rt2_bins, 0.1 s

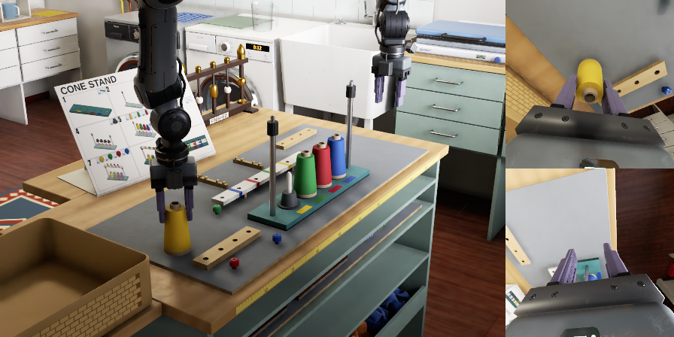R 182 -339 187, 0 0 -100, -100 0 0, 51. L 315 400 93, 0 0 -100, -70 -71 0, 47. Base. Camera -615 1397 742, 55 -75 -37, -81 -59 -1

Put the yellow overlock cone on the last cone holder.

0 128 128 128 128 128 128 118 128 127 138 128 128 128 144 128 128 128
